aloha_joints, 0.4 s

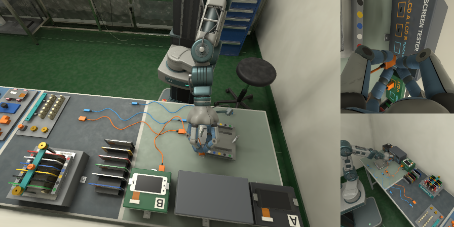R joints -72 72 2 129 -16 1 31, 579 255 114, 71 28 -64, 69 -48 54, 16, tips 0 -24 157, 9 0 150, 0 11 151, -25 0 157. Torso joints 519. Base. Camera 822 217 689, -51 -18 -84, -34 94 0
[-1.263, 1.253, 0.036, 2.250, -0.281, 0.019, 0.539, 0.10, 0.000, -0.024, 0.157, 0.009, 0.000, 0.150, 0.000, 0.011, 0.151, -0.025, 0.000, 0.157, 0.519, 0.000, 0.000, 0.000]

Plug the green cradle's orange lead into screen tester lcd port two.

[-1.411, 1.048, 0.211, 2.084, 0.101, -0.012, 0.861, 0.00, 0.000, -0.003, 0.146, -0.007, 0.000, 0.139, 0.000, -0.006, 0.140, 0.009, 0.000, 0.136, 0.519, 0.000, 0.000, 0.000]
